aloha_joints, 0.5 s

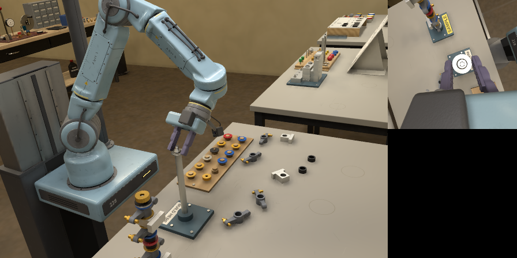R joints -37 23 -33 113 -52 75 103, 467 -39 231, -12 -66 -74, -98 18 0, 33. Torso joints 541. Base. Camera 911 -698 666, -47 77 -43, 87 49 -9
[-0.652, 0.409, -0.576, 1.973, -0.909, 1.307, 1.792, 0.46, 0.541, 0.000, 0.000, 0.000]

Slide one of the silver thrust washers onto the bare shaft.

[-0.614, 0.549, -0.539, 2.054, -0.836, 1.075, 1.975, 0.35, 0.541, 0.000, 0.000, 0.000]
